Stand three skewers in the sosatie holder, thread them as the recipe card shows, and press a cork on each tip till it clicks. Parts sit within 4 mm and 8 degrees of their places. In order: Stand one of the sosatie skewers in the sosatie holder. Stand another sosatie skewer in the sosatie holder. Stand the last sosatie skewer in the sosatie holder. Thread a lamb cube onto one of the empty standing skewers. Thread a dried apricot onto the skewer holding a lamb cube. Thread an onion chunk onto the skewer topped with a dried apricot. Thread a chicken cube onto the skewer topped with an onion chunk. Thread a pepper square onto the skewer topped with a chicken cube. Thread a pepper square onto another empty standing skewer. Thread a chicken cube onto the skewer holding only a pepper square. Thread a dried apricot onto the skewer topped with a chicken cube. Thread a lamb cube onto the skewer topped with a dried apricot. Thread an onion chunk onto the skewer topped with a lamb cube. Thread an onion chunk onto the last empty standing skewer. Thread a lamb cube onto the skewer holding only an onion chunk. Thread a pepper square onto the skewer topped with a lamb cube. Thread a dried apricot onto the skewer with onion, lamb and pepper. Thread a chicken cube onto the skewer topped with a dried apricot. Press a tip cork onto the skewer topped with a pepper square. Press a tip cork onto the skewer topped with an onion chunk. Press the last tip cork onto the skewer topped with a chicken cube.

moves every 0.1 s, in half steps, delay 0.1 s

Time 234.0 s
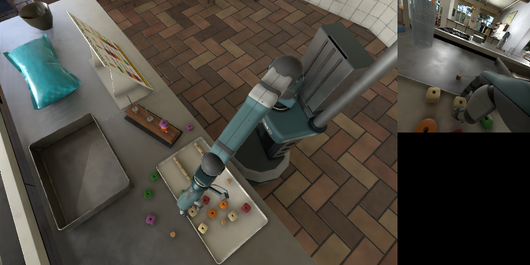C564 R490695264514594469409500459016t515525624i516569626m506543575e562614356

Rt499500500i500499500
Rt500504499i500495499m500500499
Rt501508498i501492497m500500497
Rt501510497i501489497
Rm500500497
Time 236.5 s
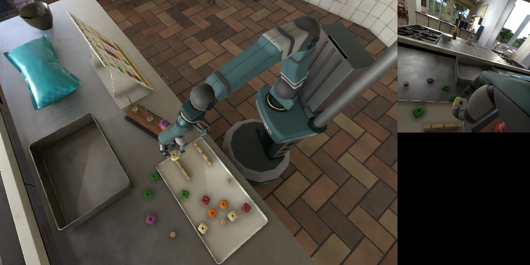C564 R473659312503594465401500489014t515527624i515566625m507545563e575600383

R462468602501520498500
R461474603500520500500
R465482596500520500500
R470488585500516500500
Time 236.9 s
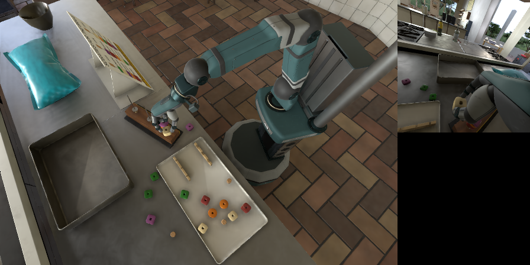C564 R465652333499594465400500504014t515527624i515566625m507545563e577599387

R476494566502512501500
R483498547502508501500
R490500528500506500500
R496500515
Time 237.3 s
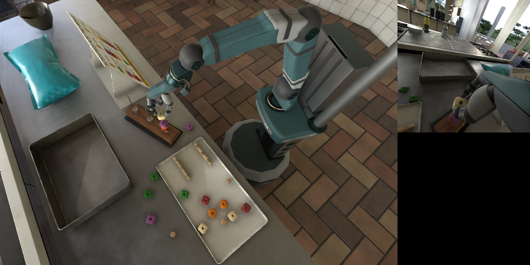C564 R461651344496594466401500512014t515527624i515566625m507545563e577598389

hold
hold
hold
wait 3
R498506499
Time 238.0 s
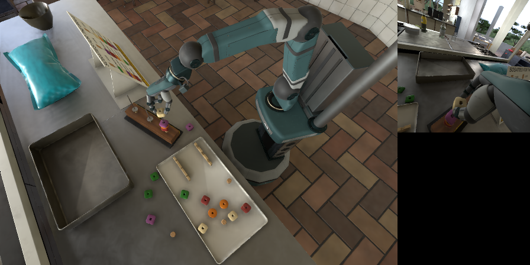C564 R461651346496594466401500513014t515527624i515566625m507545563e577598389

R496514499
R496520499
R498520499
R502524501
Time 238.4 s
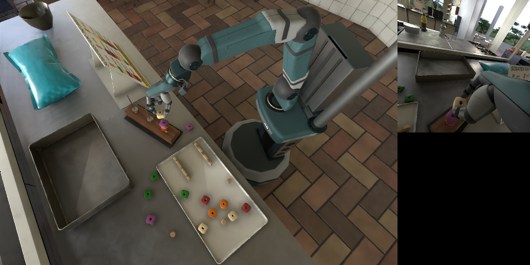C564 R460654346496594466401500513014t515527624i515566625m507545563e576599389

R502532501
R500540500
R500546500
R500540500
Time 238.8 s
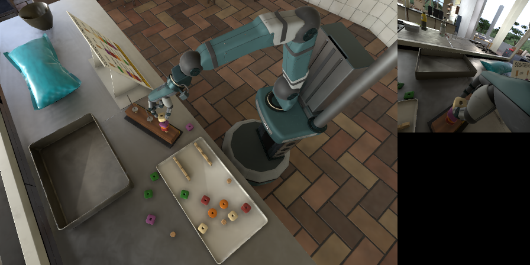C564 R460662345496594466401500513014t515527624i515566625m507545563e575599389

R499530502
R499516502
R500506500
hold
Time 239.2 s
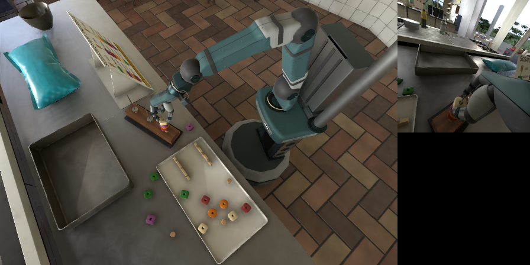C564 R460667346496594466401500513014t515527624i515566625m507545563e574599388

hold
Rt500508498i502492498
Rt500503500i501497500
Rt500499500i500501500
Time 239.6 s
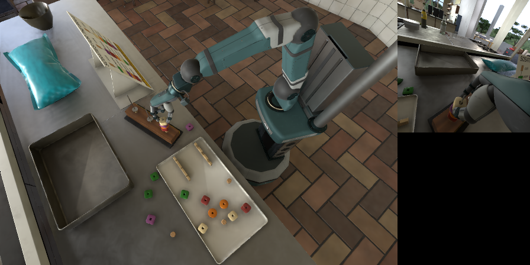C564 R460667345496594466401500513015t515526624i515566625m507545563e574599388

Rt500497500i499503500
Rt500495500i499505500
Rt500492500i500508500m500499505
Rt500495500i500506500m500500506
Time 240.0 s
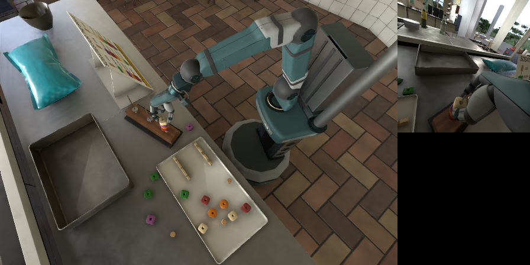C564 R460667345496594466401500513022t515521624i515572625m507545564e574599388

Rm500500506
Rm500500506
Rm500499505
hold
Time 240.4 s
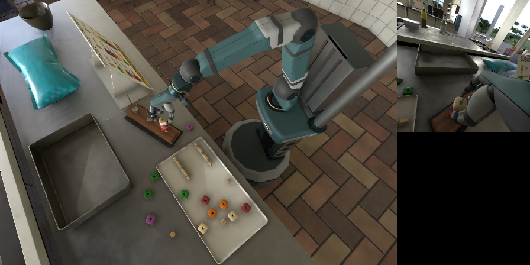C564 R460667345496594466401500513027t515519624i515575625m507544571e574599388

Rm500499502
R499498502
R499486502
R500472500
R498464483502496501500
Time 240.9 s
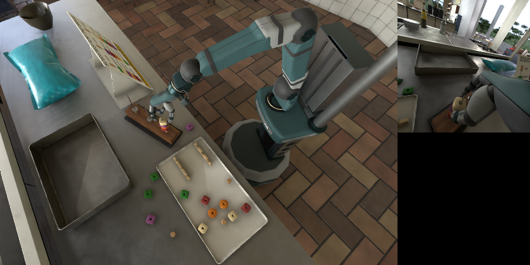C564 R460666346496594466401500513026t515518624i515575625m507543574e574599388

R494468463502490501500
R488484437504486499500
R485502417504482499500
R483522404504480501500
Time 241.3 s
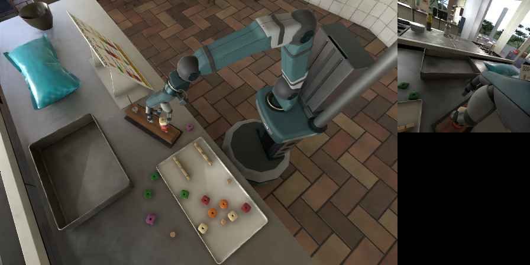C564 R459660339498594467400500507026t515518624i515575625m507543574e572600386

R482538398504480501500
R483546396504480501500
R485552396504480501500
R484558398504482501500
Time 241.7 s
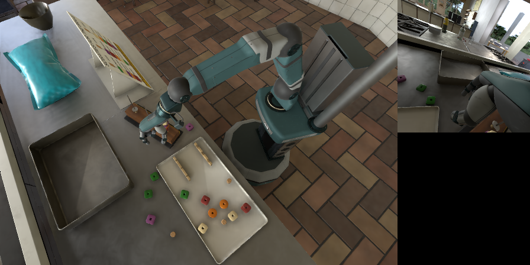C564 R455667318503596471400500492026t515518624i515575625m507543574e561606378

R484560400504482501500
R485560403503482503500
R487560405501484502500
R488554416501486502500
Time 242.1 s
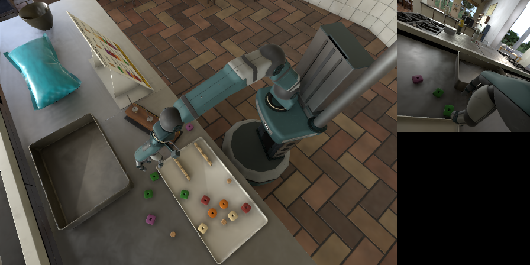C564 R452679298506597475402501478026t515518624i515575625m507543574e551616367

R488546428501488502500
R493532450
R496518468500496500500
R500508484
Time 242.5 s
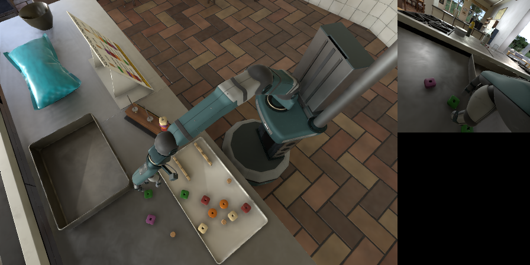C564 R449689283507597477405500470026t515518624i515575625m507543574e543627357

R500504492
hold
hold
hold
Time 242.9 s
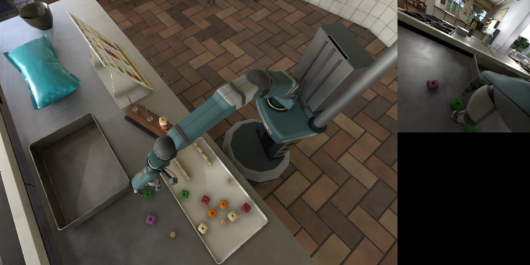C564 R449690281508597477405500469026t515518624i515575625m507543574e543628356

hold
R499500502
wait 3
R492510498
R486522496
R483532495
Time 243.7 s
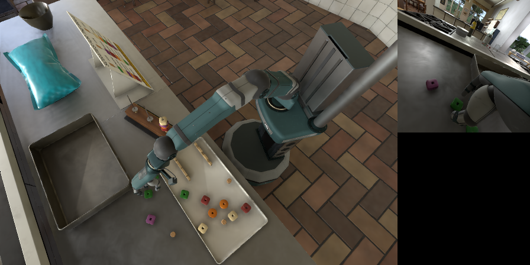C564 R448691281508597477405500470026t515518624i515575625m507543574e542629356

R485534496
R490530499
R496524501
R499514502
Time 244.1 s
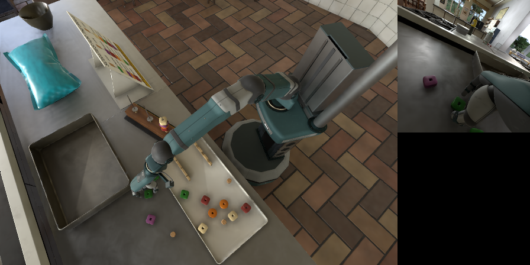C564 R445698280507597477405500470026t515518624i515575625m507543574e540633355

hold
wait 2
Rt500505500i500495500
hold
Ri500495500
